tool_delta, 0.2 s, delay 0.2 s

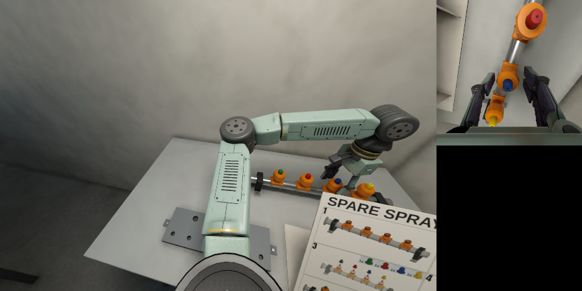R 410 431 303, 0 100 1, -11 -1 99, 56. Base. Camera 533, 0 65 76, 100 0 0

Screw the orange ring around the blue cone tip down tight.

R500499485500500500518 B500500500
